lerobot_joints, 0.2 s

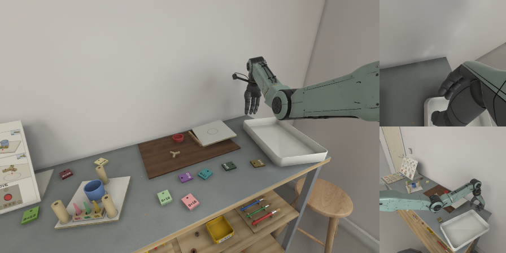R joints 23 57 53 -9 -94 29, 759 -297 112, -19 27 -94, 55 -76 -33, 38, tips 19 27 149, 27 84 150, 5 85 150, -16 85 145. Torso joints 614. Base. Camera 77 376 500, 81 -36 -46, -43 -90 -5
{"j1.pos": 23.4, "j2.pos": 57.1, "j3.pos": 52.6, "j4.pos": -8.8, "j5.pos": -94.1, "j6.pos": 28.9, "grip.pos": 33, "thumb_x.pos": 19.5, "thumb_y.pos": 27.4, "thumb_z.pos": 148.8, "index_x.pos": 27.4, "index_y.pos": 84.1, "index_z.pos": 149.9, "middle_x.pos": 5.3, "middle_y.pos": 84.9, "middle_z.pos": 149.7, "ring_x.pos": -16.5, "ring_y.pos": 85.3, "ring_z.pos": 145.4, "t1.pos": 613.9, "forward.pos": 0.0, "left.pos": 0.0, "turn_left.pos": 0.0}

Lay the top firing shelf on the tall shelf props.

{"j1.pos": 22.2, "j2.pos": 60.0, "j3.pos": 48.2, "j4.pos": -8.6, "j5.pos": -97.8, "j6.pos": 37.6, "grip.pos": 33, "thumb_x.pos": 19.3, "thumb_y.pos": 27.5, "thumb_z.pos": 148.8, "index_x.pos": 27.3, "index_y.pos": 84.3, "index_z.pos": 150.0, "middle_x.pos": 5.3, "middle_y.pos": 84.2, "middle_z.pos": 150.4, "ring_x.pos": -16.5, "ring_y.pos": 85.3, "ring_z.pos": 145.3, "t1.pos": 613.9, "forward.pos": 0.0, "left.pos": 0.0, "turn_left.pos": 0.0}
